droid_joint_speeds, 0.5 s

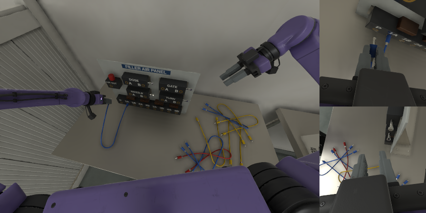R joints 141 82 60 101 101 113 80, 431 -318 383, 0 65 -76, 100 -1 -1, 25. L joints 145 36 8 113 -42 -10 15, 556 257 162, 49 -30 -82, -20 -95 23, 13. Torso joints 824. Base. Head -7 55. Camera 122 -9 679, 57 -7 -82, -12 -99 0

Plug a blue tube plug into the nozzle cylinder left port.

[-0.01, -0.01, 0.00, -0.02, 0.01, 0.00, -0.01, 0.73, -0.18, 0.04, 0.44, -0.01, 0.22, -0.18, 0.03, 1.00, 0.000, 0.000, 0.000, 0.000, 0.00, 0.00]
